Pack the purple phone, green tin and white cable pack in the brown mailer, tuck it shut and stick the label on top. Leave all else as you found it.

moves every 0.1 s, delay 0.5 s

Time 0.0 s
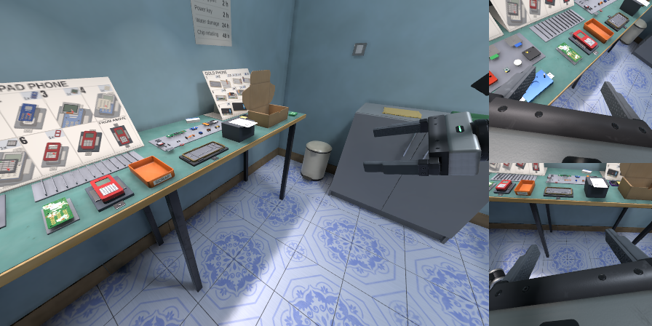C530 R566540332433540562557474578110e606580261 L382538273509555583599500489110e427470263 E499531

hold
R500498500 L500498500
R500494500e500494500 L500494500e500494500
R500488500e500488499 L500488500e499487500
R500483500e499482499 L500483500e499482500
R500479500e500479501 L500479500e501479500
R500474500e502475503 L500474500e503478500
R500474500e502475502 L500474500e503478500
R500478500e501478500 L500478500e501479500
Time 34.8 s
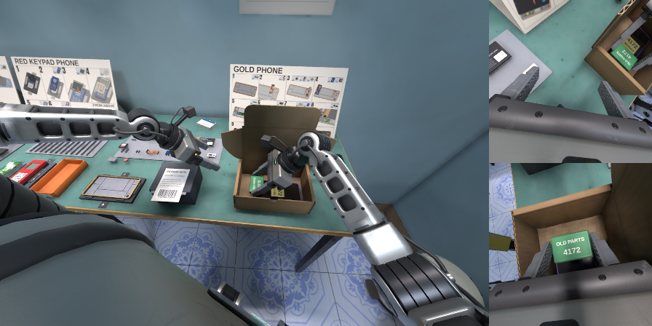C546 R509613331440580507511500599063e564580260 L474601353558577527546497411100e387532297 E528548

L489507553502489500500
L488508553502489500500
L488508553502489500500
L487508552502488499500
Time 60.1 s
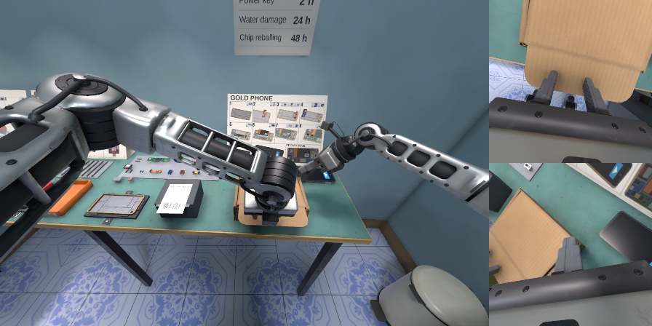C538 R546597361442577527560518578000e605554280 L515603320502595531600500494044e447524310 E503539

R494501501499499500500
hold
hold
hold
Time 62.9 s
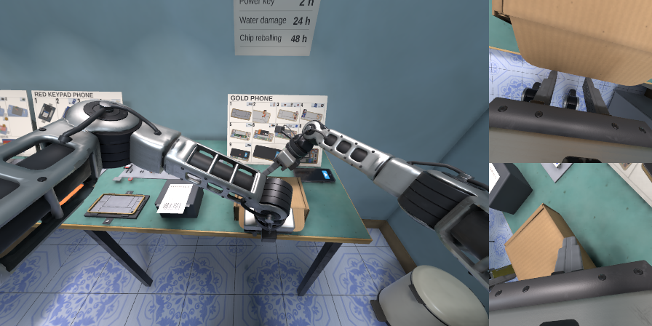C538 R519605365438578506543527586000e580556295 L514616315501598522600500494044e448534311 E503539

L501471516
L501470514
L501473514e496481499
L501482516e498487499
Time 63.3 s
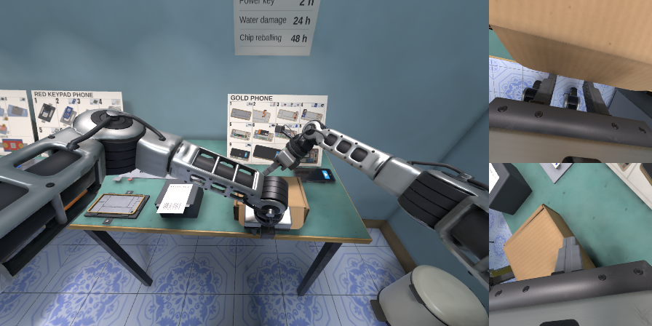C538 R519605366438578507544527586000e580556295 L514619319501598518600500494044e448536311 E503539

R500506498499499499500 L501491518
L501497519
L501501518
L501507513
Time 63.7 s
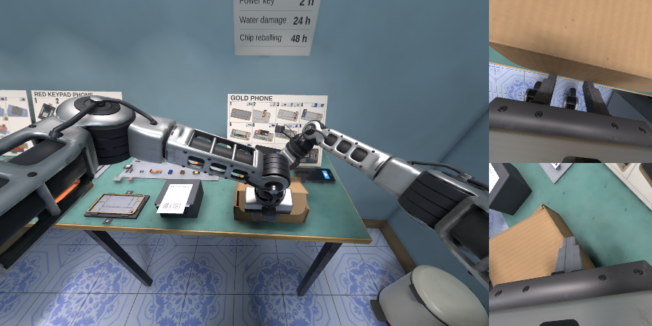C538 R519605366438578507544527586000e580556295 L515609324501598519600500494044e446531311 E503539

L500512507
L500510503
hold
hold
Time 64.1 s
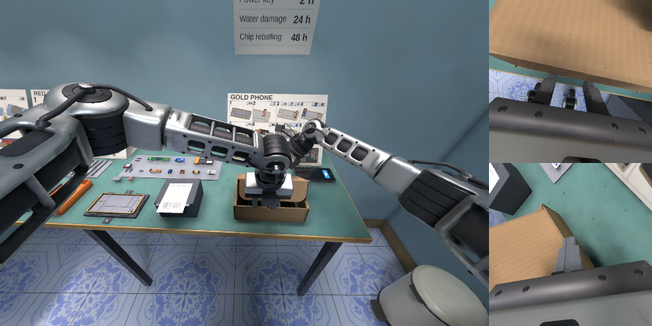C538 R519604366438578507543527586000e580556296 L515603330501598519600500494044e447527311 E503539

hold
R502500496502497499500
R505493494504494498500
R508484491507491497500
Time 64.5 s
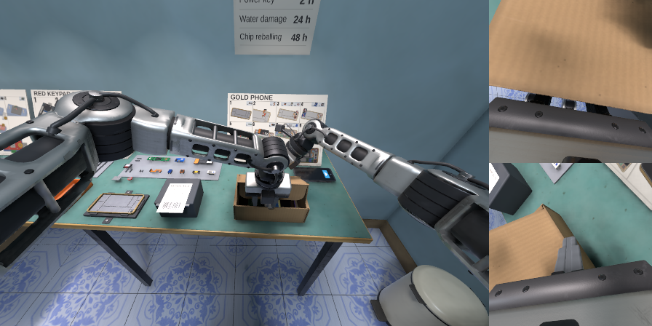C538 R519604366438578507543527586000e580556295 L515607333501598519600500494044e448530311 E503539

R510477489509489497500
R512477486510488497500
R512480484510488498500
R512482482509489498500
R510484480508490498500
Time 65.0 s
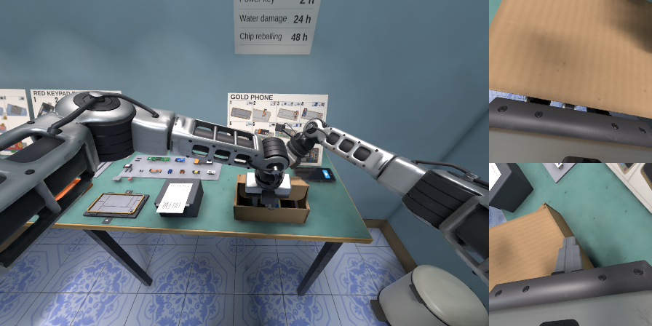C538 R520602364439579507540524588000e582555295 L516607333501598519600500494044e448530311 E503539

R506490478505493499500
R502498478
R499504483 L499500501504500500500
R499508489 L499500501507500500500
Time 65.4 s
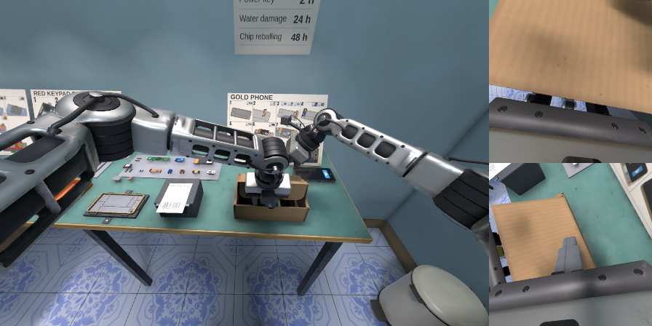C538 R525593359441580508525508596000e592552291 L515607334501598519600500494044e448530311 E503539

R499510493 L499499500508500500500
R500510495500500500500 L499497499507500499500
R500513494 L499494498504500499500
R500514494 L499491496
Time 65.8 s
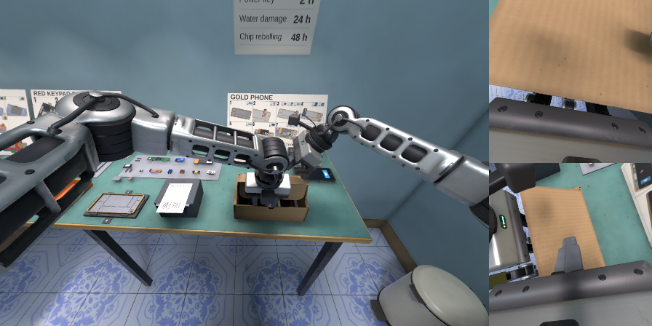C538 R527589349442581509515500599000e600551285 L515607334501598519600500494044e448530311 E503539

R500514494 L500489493
R500513496 L499488488500500501500
R500514496 L494485484502500501500
R500515496 L487483482504501500500
